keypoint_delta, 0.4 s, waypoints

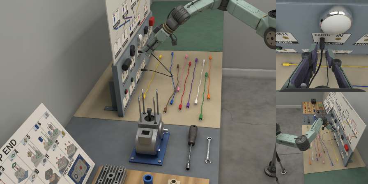R -5 632 1455, -68 72 15, 21 0 98, 22. Base. Camera 812, -4 52 86, 100 8 0

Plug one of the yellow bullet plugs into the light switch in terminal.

R559474484514517517543520532 B500500500
